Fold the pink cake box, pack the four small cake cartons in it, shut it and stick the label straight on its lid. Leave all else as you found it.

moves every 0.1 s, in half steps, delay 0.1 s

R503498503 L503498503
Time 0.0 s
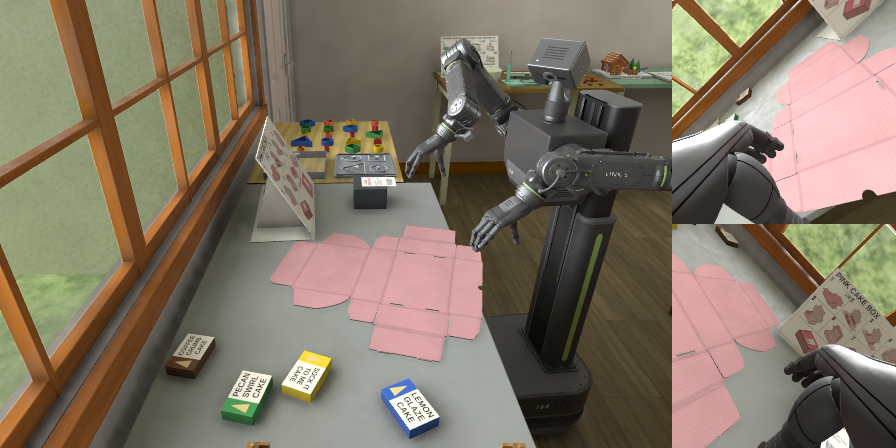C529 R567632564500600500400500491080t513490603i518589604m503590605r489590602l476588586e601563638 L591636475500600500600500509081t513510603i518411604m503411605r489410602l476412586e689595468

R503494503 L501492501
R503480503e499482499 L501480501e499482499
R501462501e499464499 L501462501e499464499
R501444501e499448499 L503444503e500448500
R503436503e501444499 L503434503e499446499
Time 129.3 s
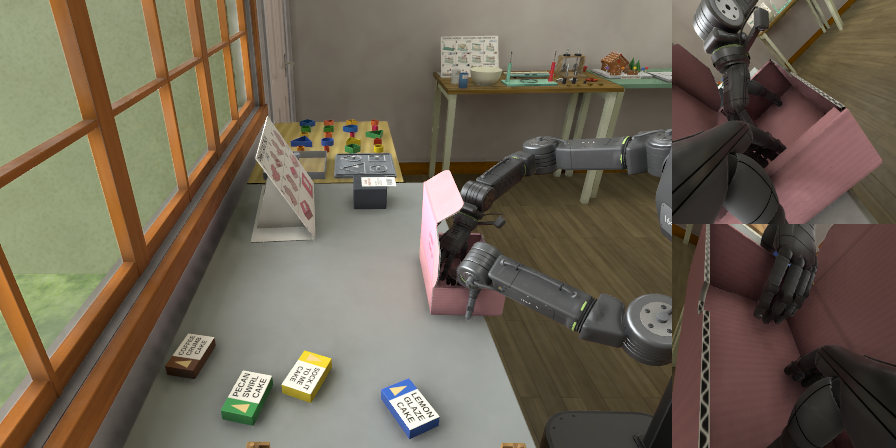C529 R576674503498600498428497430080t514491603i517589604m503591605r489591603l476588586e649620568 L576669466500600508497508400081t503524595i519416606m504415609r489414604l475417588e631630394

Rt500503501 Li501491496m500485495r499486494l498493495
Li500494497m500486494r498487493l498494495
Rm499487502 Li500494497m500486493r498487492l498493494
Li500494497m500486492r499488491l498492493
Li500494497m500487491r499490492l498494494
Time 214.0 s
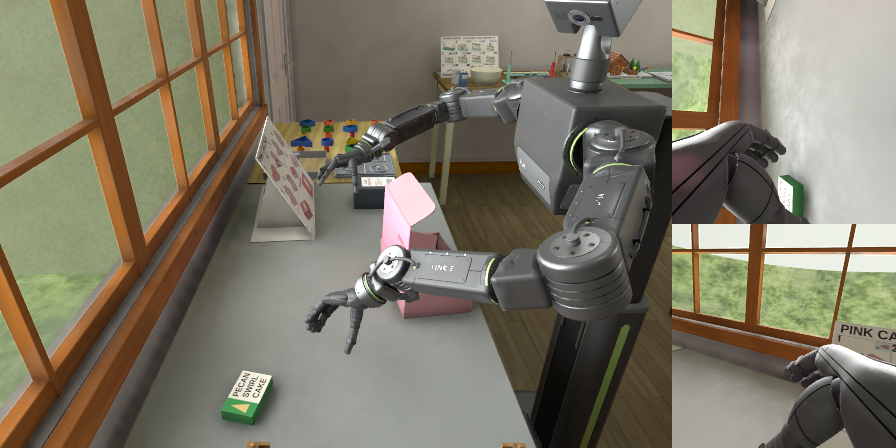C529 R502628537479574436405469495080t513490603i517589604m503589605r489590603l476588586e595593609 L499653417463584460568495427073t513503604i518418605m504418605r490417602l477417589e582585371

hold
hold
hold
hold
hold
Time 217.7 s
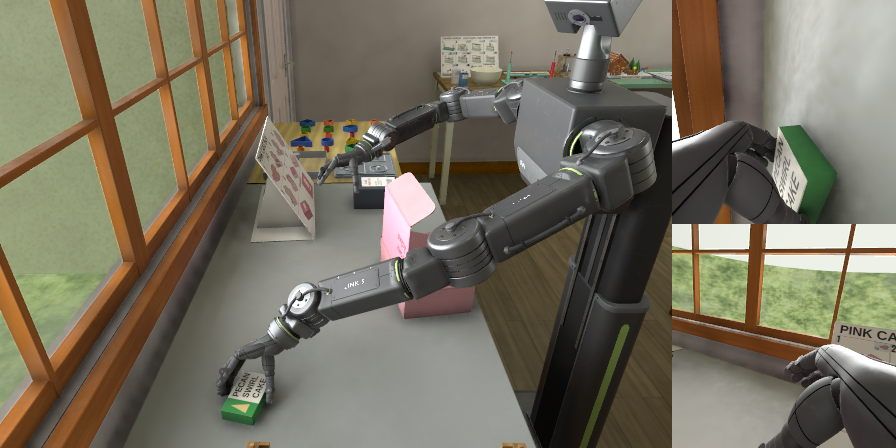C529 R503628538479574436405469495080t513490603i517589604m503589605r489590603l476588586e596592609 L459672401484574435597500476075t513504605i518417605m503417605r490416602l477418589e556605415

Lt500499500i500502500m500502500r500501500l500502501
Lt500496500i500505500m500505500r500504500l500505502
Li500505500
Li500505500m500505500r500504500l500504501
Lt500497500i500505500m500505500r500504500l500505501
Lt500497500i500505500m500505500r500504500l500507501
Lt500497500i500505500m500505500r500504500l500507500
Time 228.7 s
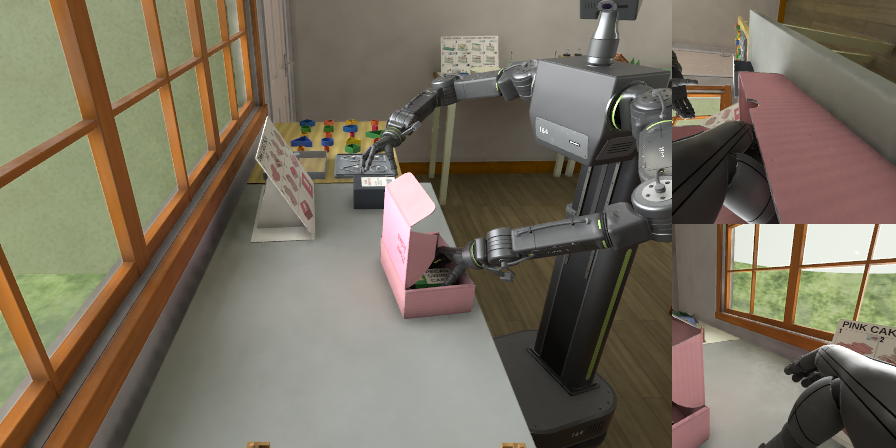C529 R533628563501574433412469465080t513490603i517589604m503589605r489590603l476588586e598593660 L560666481434574491514500401073t513504605i517418605m504418605r490414601l476418589e651597437

Lr500502500
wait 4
L500498500e496498501
Le496498501
hold
hold
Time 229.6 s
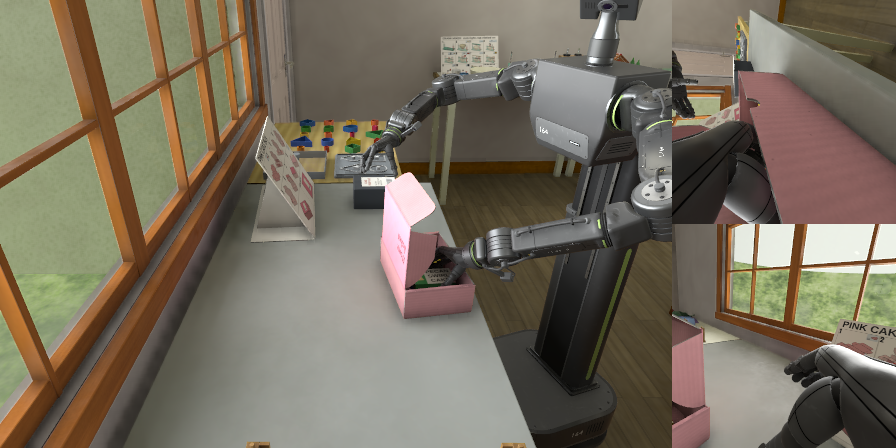C529 R533628563501574433412469465080t513490603i517589604m503589605r489591603l476588586e598593660 L560666481434574491514500401073t513504605i517418605m504418605r490417602l476418589e651597437

R522522474492508497500t500504501i500499500m500499500r500498500l500499500 L501456501t500499500i501501500m500501500r500502500l500501500
R541542448483516494500t500509501i500494501m500493500r500493500l500495503 L503414500t500495500i501505500m500504500r500505500l500504502e502436482
R559560428476522492500i500493501m500489500r500489500l500493504 L509378497504496502500r500505500e512414475
R560562427473526492500t500506500i500493500m500495500r500495500 L517366495511492500500t500496500i500504500m500505500e529410473
R559562428473526492500t500503500i500495500m500495500r500496500l500498501 L531356490521480499500t500496500i500502500m500501499e555418471
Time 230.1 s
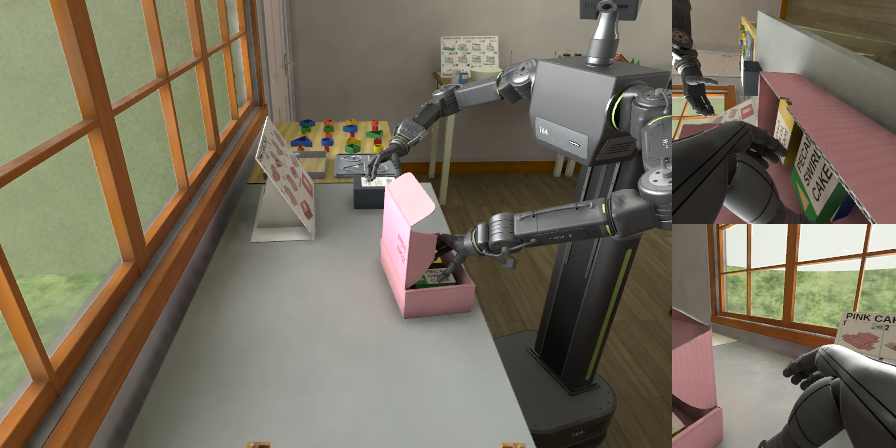C529 R539633556498569428409470473074t513497604i517584605m503583605r490584603l476584588e601604657 L560655481434574491514500401066t513500605i518422605m504421605r490421602l477422590e651588434

R555558432476526492500t500507501i500496501m500499500r500498500l500498501 L546348485533470497500t499499500m500502500e576422470
R538542453483518494500t500501500i500499500m500498500 L552342482541462497500e588424477
R523522475 L544340489547458494500e581430484
L507350510556456486500e534434498
L463362537564454478500e480442511
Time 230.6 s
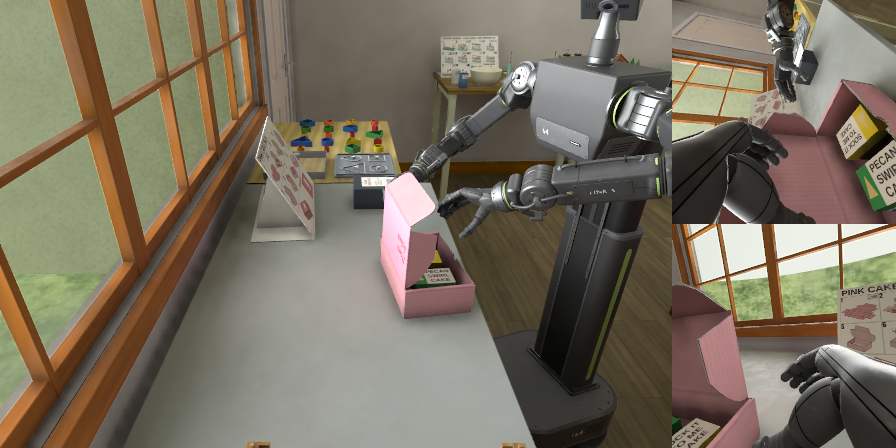C529 R548644543490558419404472492064t513502605i517578605m503579605r490579603l477580590e613630645 L568622477436577494535522409061t512498605i518424605m504424605r490422602l476422591e667570428

Rt500499500 L425378557570456470500e431442523
R497500503 L404392568573456467500e408444534
L397412569573456467500e398460540
L392436569572456468500
L383486563570452470500
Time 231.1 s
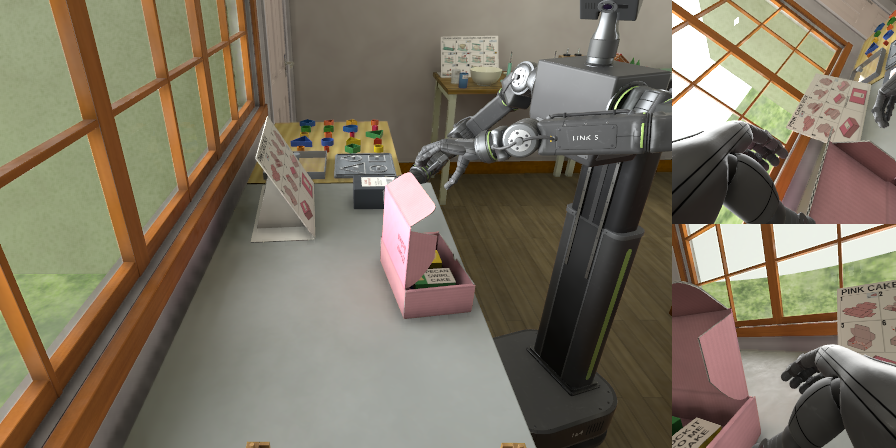C529 R548644543490557419404472492066t513500604i517579605m503579605r490579603l477580590e614630645 L554597489453586517568548445061t512498605i518424605m504424605r490422602l476422591e655558433

L382530553565452470500
L414542534546464479500
L454528515
hold
hold
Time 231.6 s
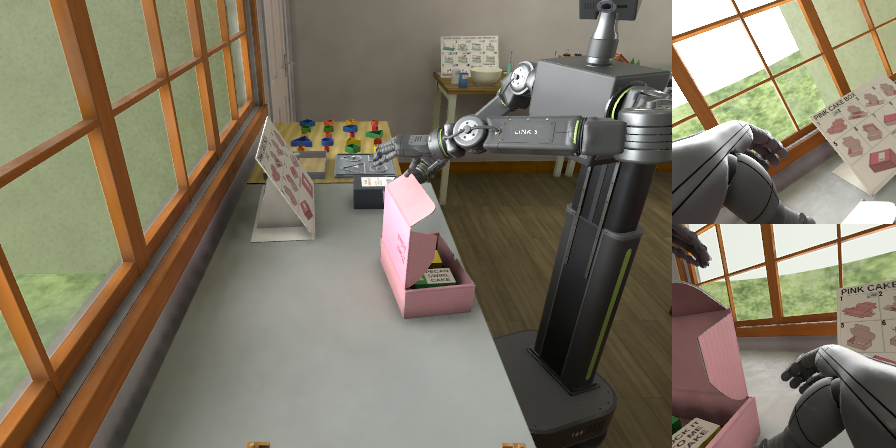C529 R547644543490557419404472492066t513500604i517579605m503579605r490579603l477580590e614630645 L534599499461583539588546487061t512498605i518424605m504424605r490422602l476422591e636564442

hold
hold
hold
L501502501
R500498500 L501502501
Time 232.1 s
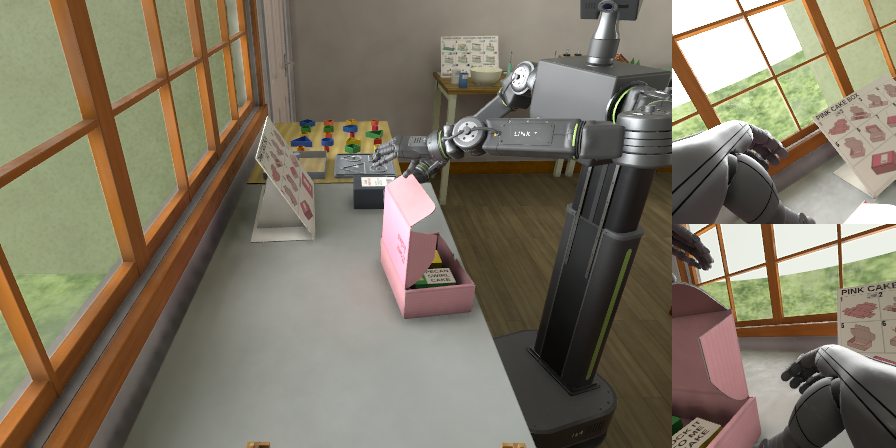C529 R548644543490557419404472492066t513500604i517579605m503579605r490579603l477580590e614630645 L534599499461583539588547489061t512498605i518424605m504424605r490422602l476422591e636566442

hold
hold
hold
R465514486493496490500
R427530472488492481500 L501502501
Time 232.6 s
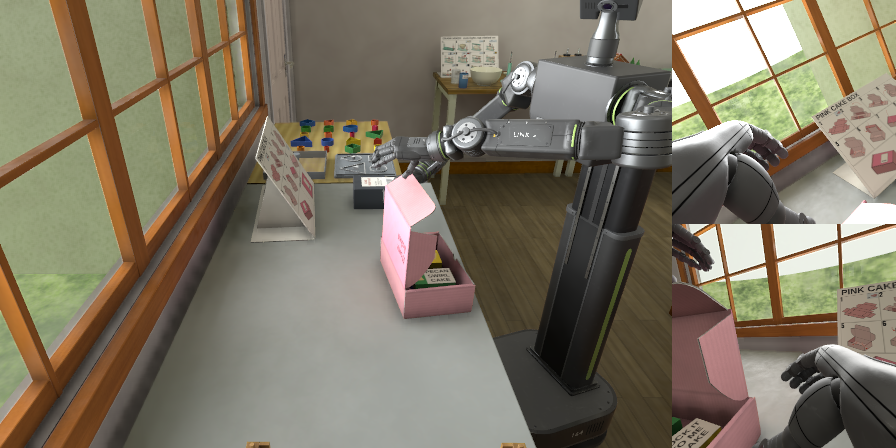C529 R547644543490557419404472492066t513500604i517579605m503579605r490579603l477580590e613630645 L534599499461583539588547489061t512498605i518424605m504424605r490422602l476422591e636566442

R398542461481490474500 L500524500
R390542461480490472500 L499548499
R392542461480490472500 L513556502500500492500
R394538465483492473500 L530550505499500484500
R402536460487494477500e385394383 L549540509498500477500
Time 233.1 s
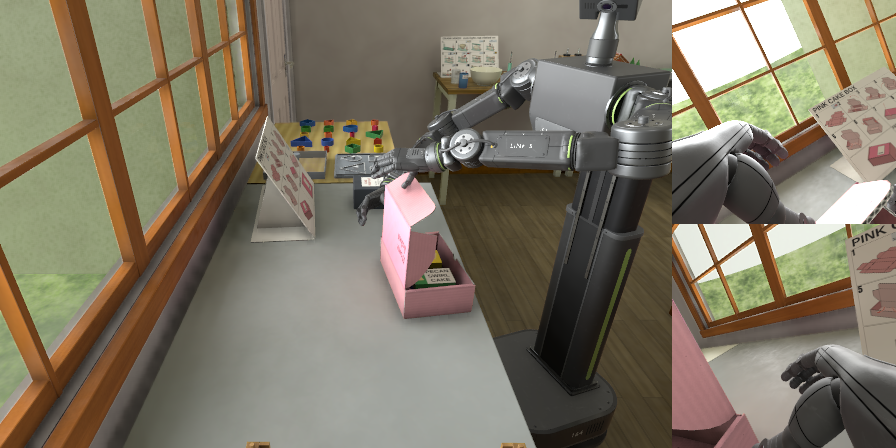C529 R528653533508545411401490486066t513500604i517579605m503579605r490579603l477580590e594620635 L534607499463584539589545489061t512498605i518424605m504424605r490422602l476422591e635570442

R413532450489496483500 L561536509497500473500
R447526423493496490500 L566538512497500470500t500501500e513476493
R484522400497498494500 L566540512495500469500t500502500
R511520391 L566542512495500469500
R523520396 L565546511495502472500t500504499
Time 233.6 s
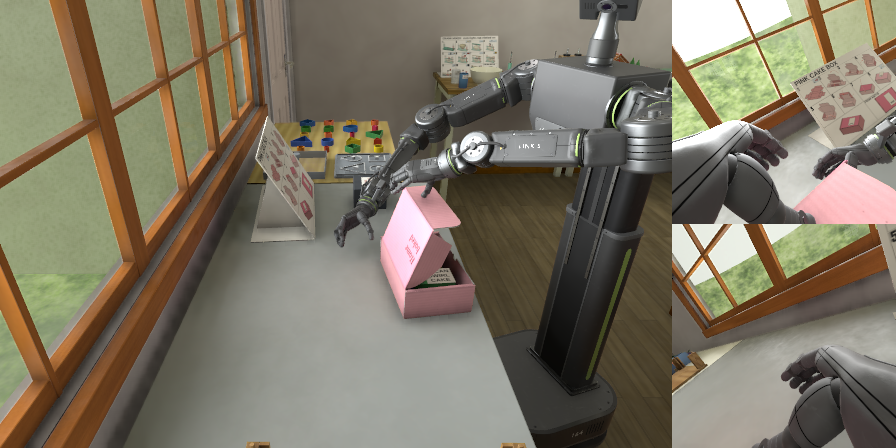C529 R515660518516537408401500483066t513500604i517579605m503579605r490579603l477580590e578607608 L547615501480591537596526488059t513496605i518424605m504424605r490423602l476422591e638567440

R526514413 L562550511497502473500
R525508433 L559554510496502479500
R524502447 L552556509498500486500
R526500454 L546556509500500497500t499502500
R519498468 L535552508502500514500
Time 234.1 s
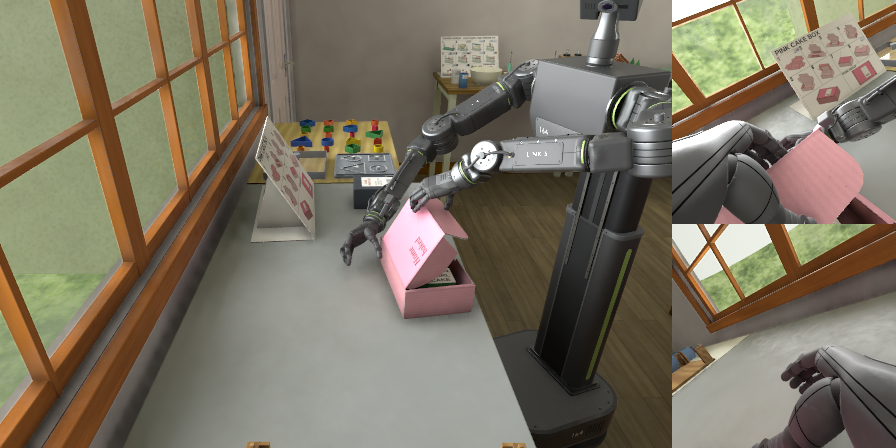C529 R519662501515537409401500483066t513500604i517579605m503579605r490579603l477580590e581611592 L560627503496594535599509487063t513499604i518424605m504424605r490423602l476422591e641568438

L527548505503500530500t499500500
L511546503505500534500t498498500i499500500
L497544500503500533500m499499500
L484546498504500521500t498496501
R503500503 L476548498501500510500
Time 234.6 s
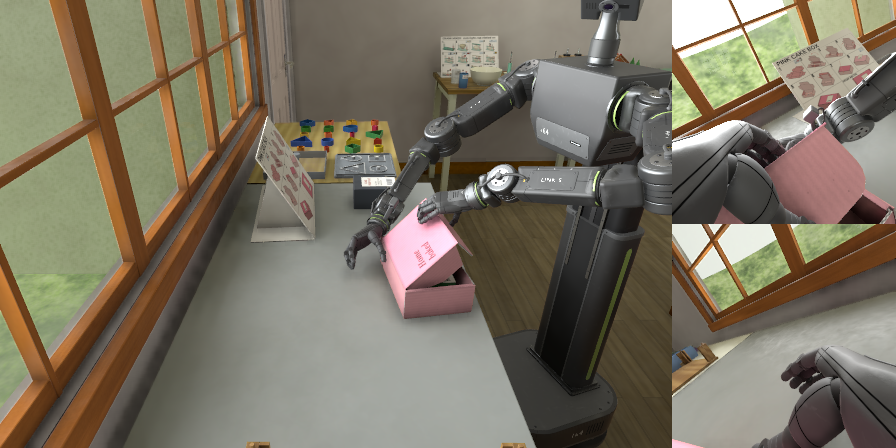C529 R521662498515538409401500484066t513500604i517579605m503579605r490579603l477580590e582612590 L563637503478590537595528488065t513501604i517424605m504424605r490423602l476422591e647583435

L483548499502500511500t498495501
L497548503502500520500
L514546503505500531500t498495500
L521544502504500540500t498493500
L520532501503500533500t499496500i500501500r500501500
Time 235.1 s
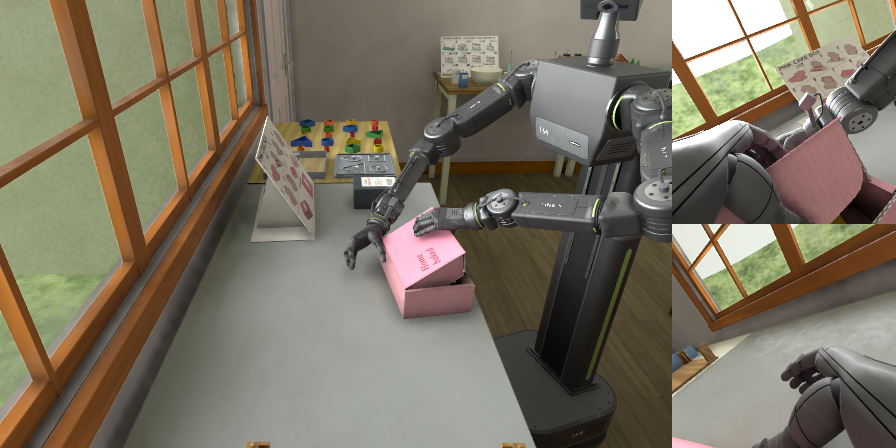C529 R521663498515538409401500484066t513500604i517579605m503579605r490579603l477580590e582612590 L561646503466586539590541488065t512501604i517424605m503423605r490423602l476422591e651597436

Lt501494501i500504500m501502500r500507500l500506501
L503506500t501493501i500506500m501505500
Lm500505500r500501500
Lt500492501l500502500
Lt500494501i500502501m500502500r499500500
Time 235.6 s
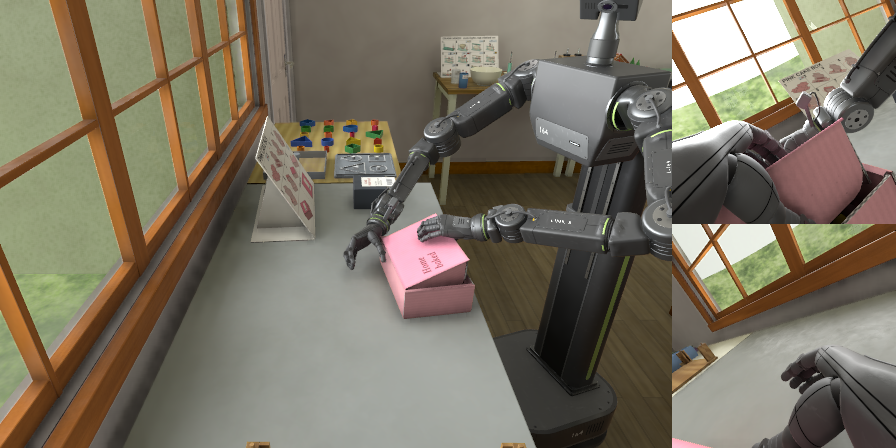C529 R521663498515538409401500483066t513500604i517579605m503579605r490579603l477580590e582612590 L562650503457581540585551488063t513500604i517426605m503424605r490425602l476428592e659609439

Lt500495501
R503496503 L501500501t500495500r500501500
R506496503 Lt500492501i500504500m500504500
hold
R506496503
Lt500492500
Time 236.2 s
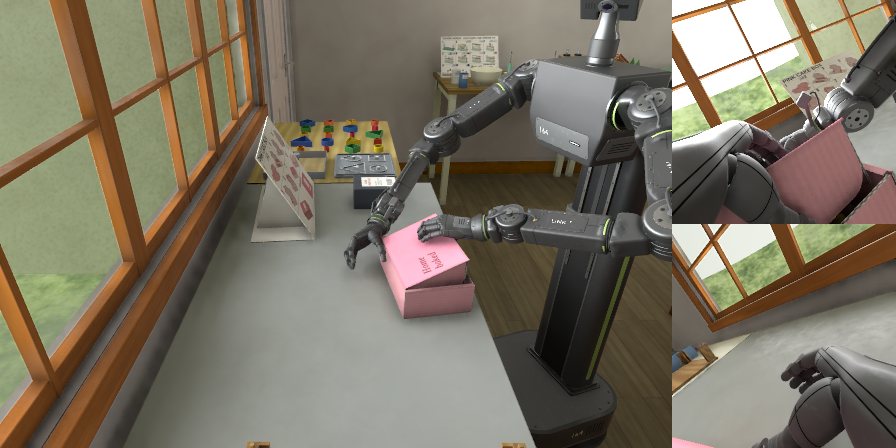C529 R521662498515538409401500484066t513501605i517579605m503579605r490579603l477580590e582612590 L563650503457581540585551489062t513499605i518426606m504424606r490424602l477429592e659609439

hold
hold
Rt500498500 L508500500500500492500t500495501i500502500m500502500
L518502499498498483500t500499500i500501500m500501500
L521504499497498473500t500501500i500499500m500499500r500499500l500499500e469438482
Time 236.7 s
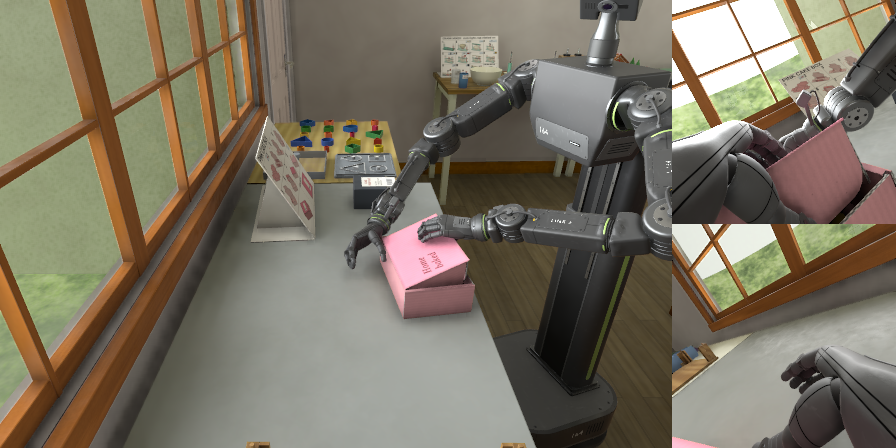C529 R521662498515538409401500483066t512501605i517579605m503579605r490579603l477580590e582612591 L563650503459582540586549489063t513500605i518425605m504423606r490424602l477429592e659608438

L521506499495500469500t500501500r500499500l500498500
L521512499497500467500t500501500i500500501m500501500
L518514499495500472500t499502500i500499500m500501500r500500501l500498500
Rt500501500 L518520499496500479500t500507499i500492500m500495500r500496500l500493498
L518524499498500486500t500508499i500489499m499491500r500492500l500487495
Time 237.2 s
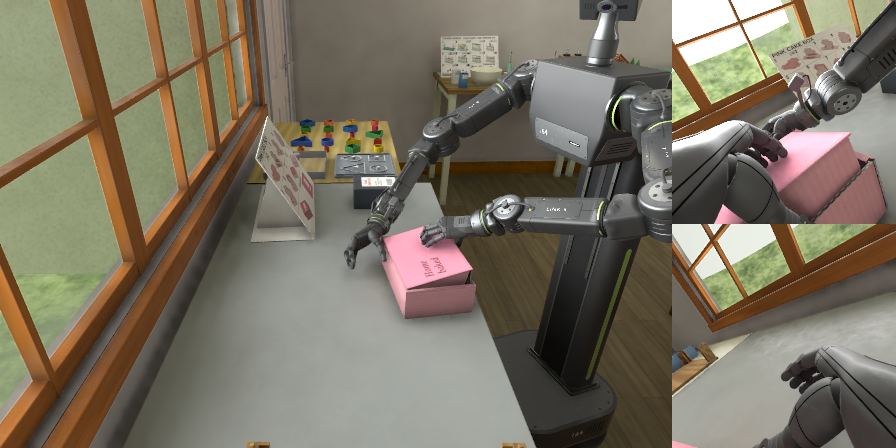C529 R521662498515538409401500483067t512499605i517579605m503579605r490579603l477580590e582612591 L567652502476590538595530488071t513503605i518422606m504417605r490418602l476425591e653596435

L517526501499500490500t500506499m499492500l500488495
L513524502499500493500m499494500r499495501l500492496
L507520502499500493500r499496500
L504514502
Lm499501500r499499500
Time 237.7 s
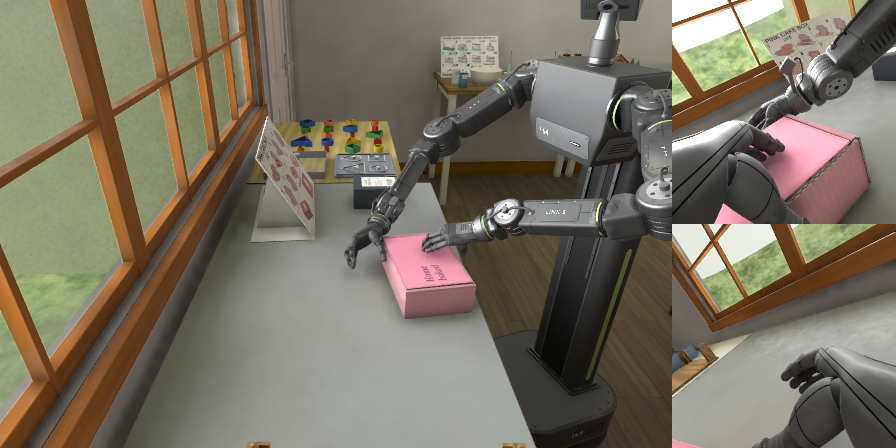C529 R521662498515538409401500484066t512500605i517579605m503579605r490579603l477580590e582612591 L570657502482591537596524487081t513510603i518413605m504407605r490407602l476412586e652596436

Lm499502500r498500501
Lm499503500r498501501
Lm499504500
Lr498500500
R500494506t500502500i500496500m500497500r500498500l500498501 L501498501t500498500i500502500m500506500r499506500l500502501
R491464525t500508500i500491500m500491500r500493500l500492502 L503478503500500497500t500493501i500508500m500511500r500511500l500506503
R486434549503498506500t500511500i500487500m500488500r500489500l500489502 L504454502t500487501i500511500m500513501r500514500l500508504
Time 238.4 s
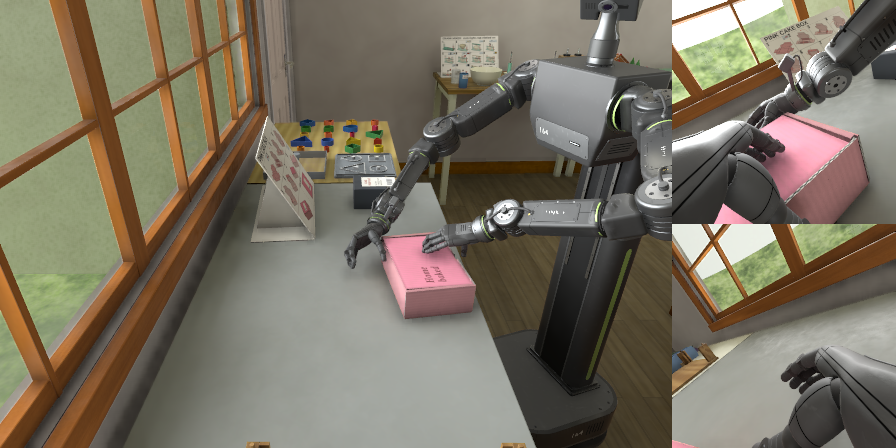C529 R521662499515538409401500483063t512501605i517577605m503578605r490578603l477578590e582612591 L570657502482591537596524487081t513509604i518415606m503411605r489409602l476413586e652595436

R511420564511488523500t500511500i500487500m500488500r500489500l500489501 L506434503t500486500m500513500r500512500
R546424567521478543500t500510500i500488500m500488500r500489500l500489500 L504428507501500499500t500488500i500509499m500513500r500512500l501506503
R574430562529470560500t500510500i500488500m500488500r500488500l500490499 L500442530513496496500t500488500i500512500m500512500r500512500l501509502
R586432557532466569500t500509500i500488500m500488500r500487500l500490500 L497458558527492491500t500486500i500513500m500512500r500512500l500513502
R586418545533464570500t500510500i500495500m500490500r500488499l500490500 L491466596547484483500i500511500m500511500r500512500l500514501e460526524
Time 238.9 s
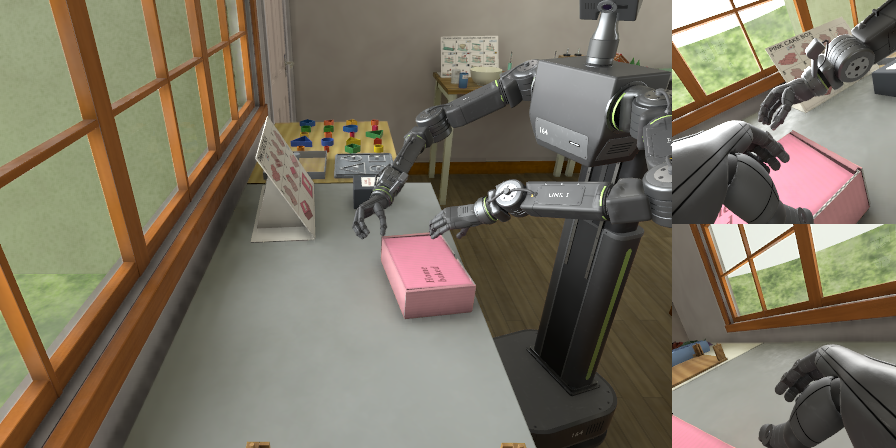C529 R527647511514553416407478471028t512517605i517557605m503559605r490560603l477560592e580609613 L570645505484590540597522489045t513490604i518432605m503431605r489430602l477426592e652588434

R584400534532466569500t500510500i500495500m500495500r500494499l500495500 L487462627565480475500t500496500i500501500m500501500r500507500l500508500
R580380524530468565500t500503499r500496500l500496500 L487458647576476467500t500501500i500501500m500501500r500501500l500500499
R577370518529472560500t501513496i500490498m500496499 L488456654581474460500t500501500m500501500r500503500l500503500
R574364515529472558500t500502500i500499500m500499500l500499500 L489458655582472453500t500496500i500504500
R573362514529474558500t501511497i500496498m500497499 L488464654583470445500t500499500i500502500r500502500l500503500e446592589
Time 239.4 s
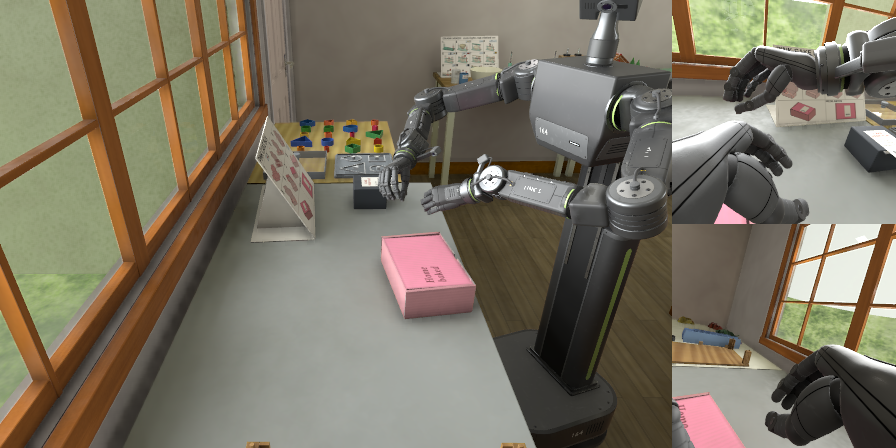C529 R543624518499575434436449444005t513530603i517547605m503550605r490551602l477552592e580598631 L568636534492563577599499511033t513483604i518438605m503438605r489439602l477436592e642598442

R572362512529474558500t500496502i500503501m500501501 L485472648581468438500t500498500r500501500l500502500e450590602
R569372512528476556500t500497501m500501500 L483482642580466431500t500493499i500504500m500503500e459590612
R549410509520482539500i500503501 L481494632576464426500t500498500i500501500m501500500e470590621
R528454504 L482506627569464422500t500494499i500504500m500502500
L480518620565464417500t500503500i500499500
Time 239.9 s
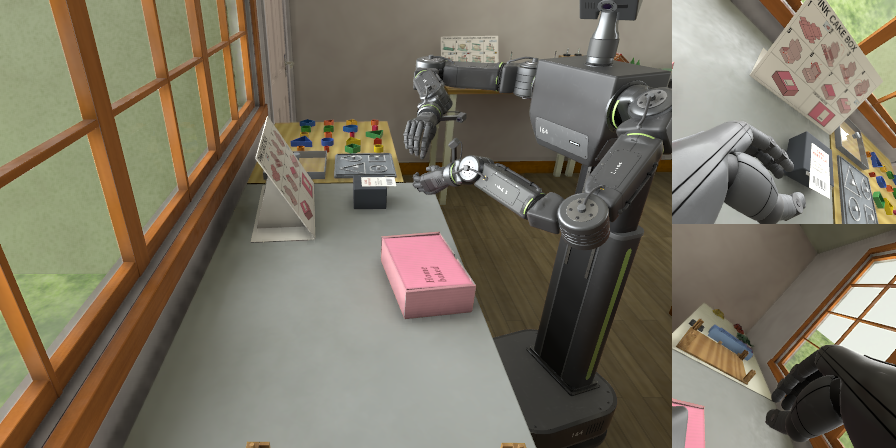C529 R555599521478582447467442425008t513529604i517549605m503550605r490551603l477552592e578574637 L564630566489513599581443517024t513478604i518442605m504440605r490441602l477439592e632618464

L479528613561462416500m500501500
L479540607555460413500e505558637
L484546600550460413500e501536625
L490544583539466425500e490510594
L494536561529472440500e488498566
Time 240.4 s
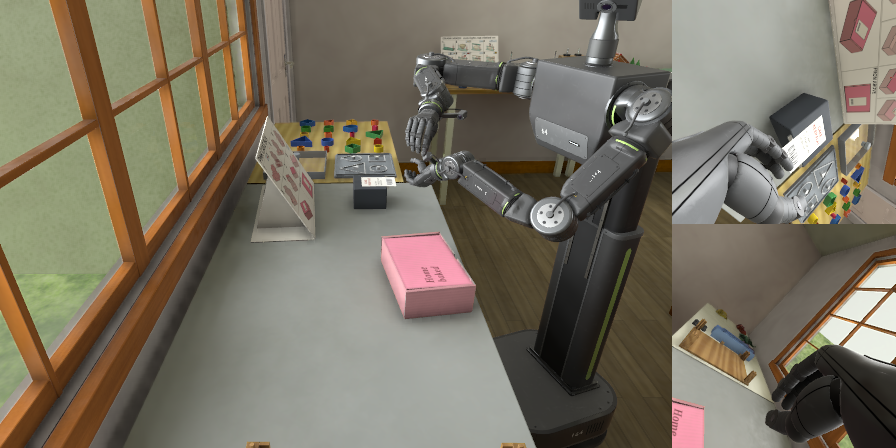C529 R555598522478582447469443424009t513529604i517550605m503550605r490551603l477552592e578571637 L558636589461487591527404498026t513480604i518442605m504441605r490441602l477439592e631632492

L497524535515484464500
hold
L503502503502498496500
hold
hold
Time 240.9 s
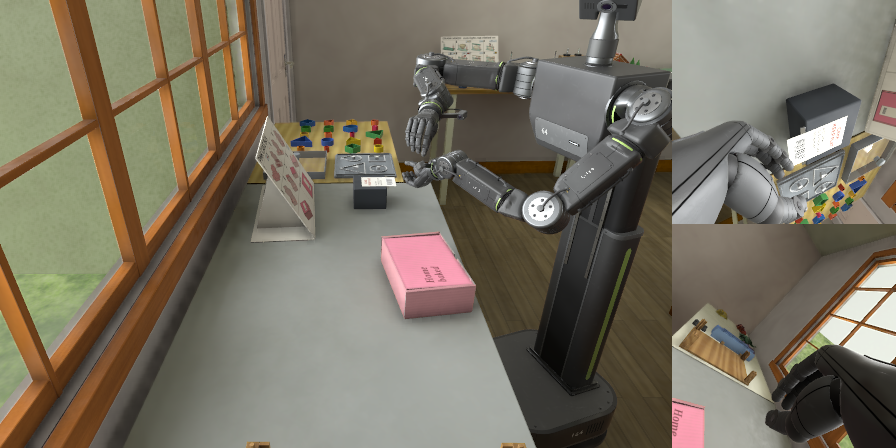C529 R555598521478582447469443424009t513529604i517550605m503550605r490551603l477552592e578571637 L557640596449488585506401490026t513480604i518442605m504441605r490441602l477439592e629632501

hold
hold
R503500497 L503498497
R503500494 L504496496
hold
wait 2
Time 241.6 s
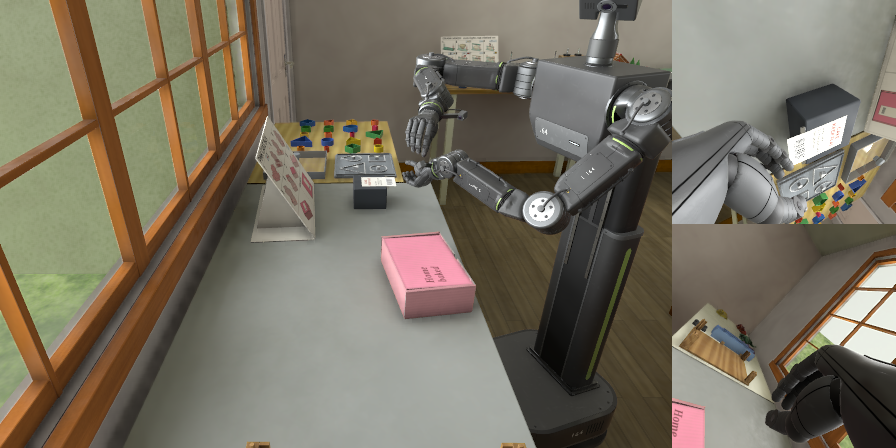C529 R555598521478582447468443424009t513529604i517550605m503550605r490551603l477552592e578572636 L557640595449488585506401490026t513480604i518442605m504441605r490441602l477439592e630632501

hold
B499496498
B498486494
B496475489
B495471488
B496477490
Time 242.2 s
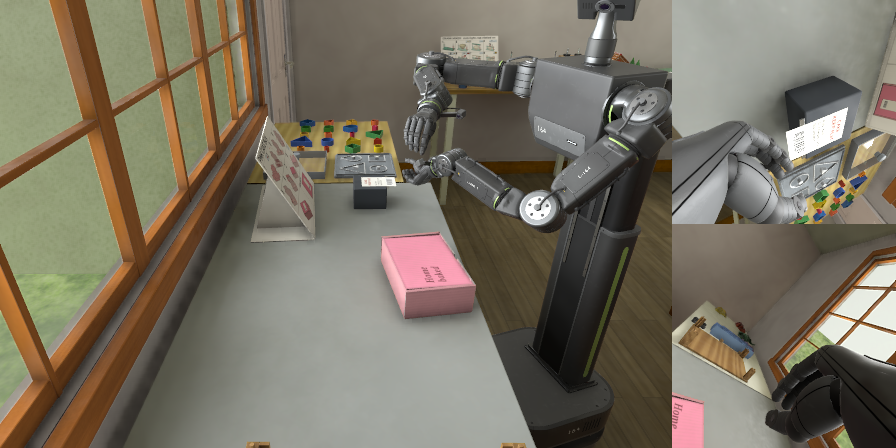C529 R554598527477582448467443425009t513529604i517550605m503550605r490551603l477552592e578572643 L557639601451487586506401489026t513480604i518442605m504441605r490441602l477439592e628632507

B498489495
hold
hold
hold
hold
